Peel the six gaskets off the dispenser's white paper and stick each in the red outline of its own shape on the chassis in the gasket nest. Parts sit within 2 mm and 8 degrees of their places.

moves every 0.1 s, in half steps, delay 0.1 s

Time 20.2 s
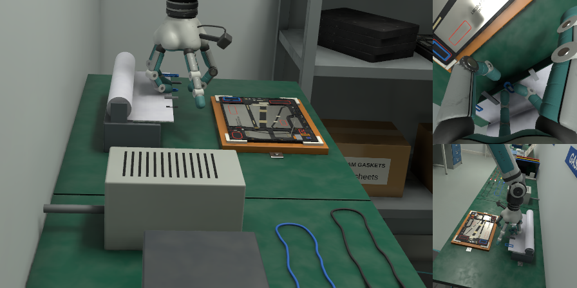C522 R487608588500600500400500493035t500475632i612464630m515520633r485521633l387463629e550466601

Ri500500501
Rt500502500i500500501m499499500r501498500
Rt500505500m497496500r503496500
Rt500505500r503496500
Rt500500499m499499499r501500499
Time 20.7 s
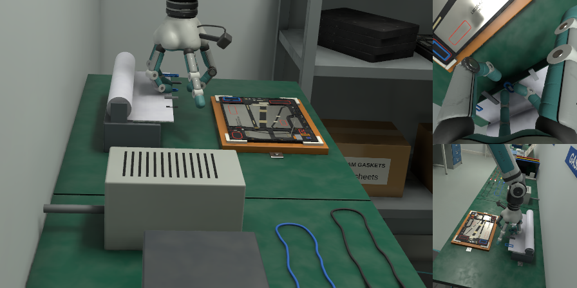C522 R487608588500600500400500493031t500478633i612464630m514519633r486519633l388464630e550466601

Rt500500498i499500501m499499498r501499498l501500501
Rt500500498i496501503l505501504
Rt500503498i494502505m498498498r502498498l507502506
Rt500502500i494502505r502498499l507502506
Rt500502500i494502505l506502505
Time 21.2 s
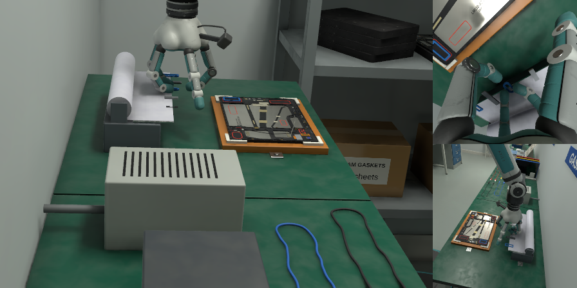C522 R487608588500600500400500493028t500480630i607465634m514518632r486517632l393465634e550466601

Ri494502505
Rm497498499
Ri499501501
hold
Ri501500499r503499499
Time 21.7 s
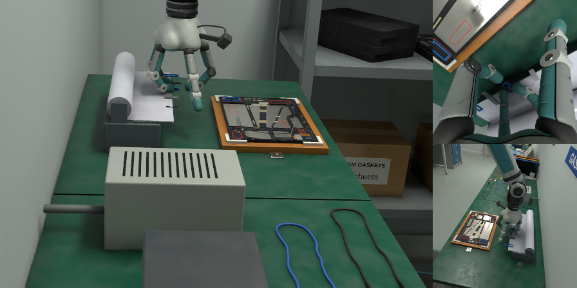C522 R487608588500600500400500493025t500481631i601467639m514516632r486516632l398467638e550466601

hold
hold
hold
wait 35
Ri502499499m498500499r502500499l499500499
hold
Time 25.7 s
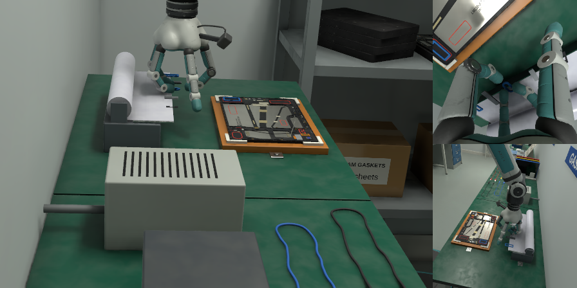C522 R487608588500600500400500493025t500481631i598468641m514516632r486516632l398467638e550466601

hold
Rl498499499
Ri501499499l498499499
hold
Ri501500499l499500499
